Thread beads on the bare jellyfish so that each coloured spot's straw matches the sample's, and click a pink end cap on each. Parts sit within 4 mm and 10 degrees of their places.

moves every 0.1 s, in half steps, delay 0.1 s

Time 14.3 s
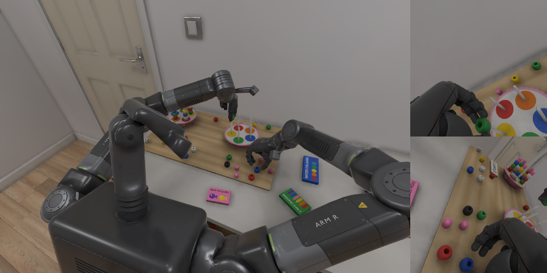C540 R541651382500600500425500566030t515524624i524569625m506569625r490540566l479539560e578581295 L520628430500600500474500403019t515472625i524438626m507438626r490460565l479461558e436596394

R497496497
R497494497
hold
hold
hold
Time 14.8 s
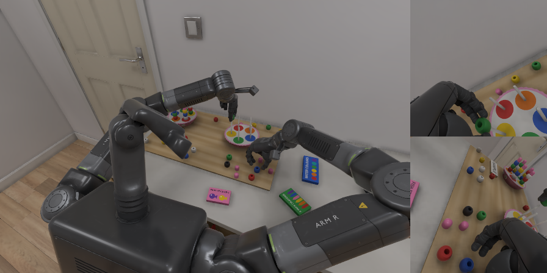C540 R540651381500600500425500566030t515524624i524569625m506569625r490540566l479539560e578581295 L520628430500600500474500403019t515472625i524438626m507438626r490460565l479461559e436596394

R499506499 L499506499
R499516499 L497512500
R499518499 L497518500
R497516500 L496524499
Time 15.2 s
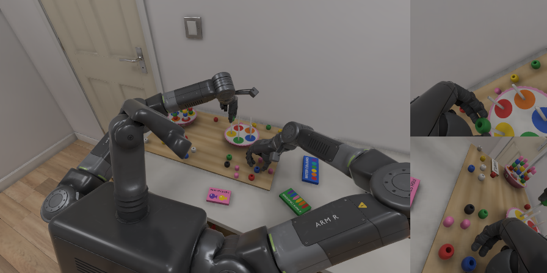C540 R541654381500600500425500566030t515524624i524569625m506569625r490540566l479539560e578582295 L520630431500600500474500403019t515472625i524438626m507438626r490460565l479461559e436597394

R496514499 L496540499e496516507
R497514497 L497554500
L499558499
L497554497
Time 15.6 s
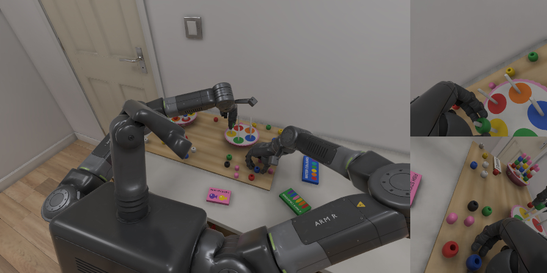C540 R540657381500600500425500566030t515524624i524569625m506569625r490540566l479539560e579584296 L520640431500600500474500403019t515472625i524438626m507438626r490460565l479461559e435601396

L496540499
L497520500
hold
R499498499 L497500497
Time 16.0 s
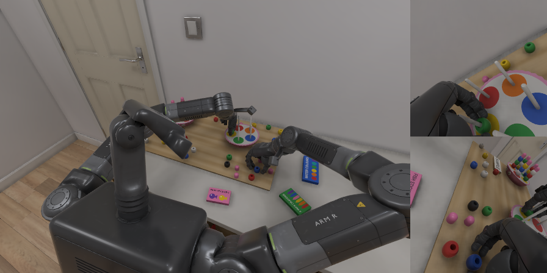C540 R540657381500600500425500566030t515524624i524569625m506569625r490540566l479539560e579584296 L520648431500600500474500403019t515472625i524438626m507438626r490460565l479461559e434606397

hold
hold
R497498500t500503500i500497500m500497500 L499498499t500499500
R497500500t500505500i500495500m500495500 Lt500499500i500500499
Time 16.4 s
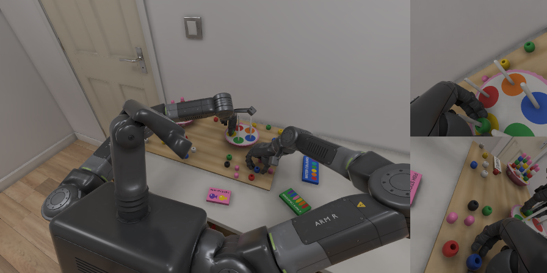C540 R541657381500600500425500566030t515524624i524569625m506569625r490540566l479539560e579584296 L520648431500600500474500403019t515472625i524438626m507438626r490460565l479461559e434606397

Rt500505500i500495500m500495500 L499500499t500501500i500499500m500499500
Rt500504499i500498499m500498499 L496496499i500498500m500498500
Rt501513497i499494499m500494498r500500498l500500498 L490476499500498500500t500502500i500498501m500497500
R499494499t500501500i500499500m500499500r500500499l499500500 L480454498t500503500i500496500m500496500
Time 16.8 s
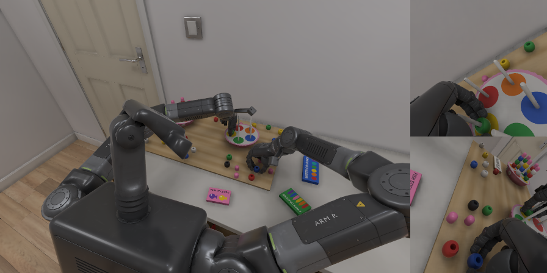C540 R540658382500600500425500566019t515530624i524564625m506564625r490540566l479539560e579584296 L520648431500600500474500403021t515473625i524436626m507437626r490460565l479461559e434606397

R495474503500502500500t500506498i499496499m500497499r500501499l500500499 L452448497500498500500t500504500i500494500m500494500r500500501e462472509
R491452513500506500500t501512496i499493498m500493498r500500497l500500498 L423454499500496500500t500502500m500496500l500500501e434472517
R485436532499512499500m500494498e486478519 L405470502500494500500i500498500
R479428551499518499500t501511497r500500497l501501497e486488533 L397484499500494500500
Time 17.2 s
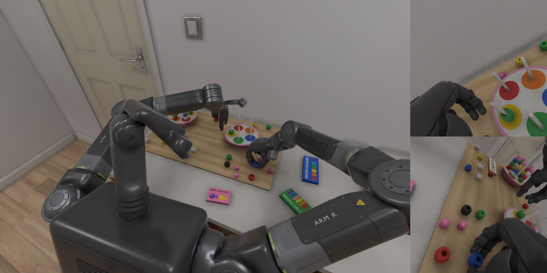C540 R540651384500600500428500569016t515532623i524563625m506563625r490540564l479539557e578581297 L508638431500600500477500403031t514476625i524431626m507431626r490460566l478461559e425601399

R476432564500524500500t501509498r500500497e484492545 L397498499500494500500
R472436571500528500500t501508498i499495499m500496498l501501498e479490554 L398502501499494501500
R469440577501528499500t501507498i499496499m500496499r500500497l500500498e475492561 L397508499499494501500
R468448578501528499500t501506498i499497499m500497499l500500498e472496568 L397514499500494500500
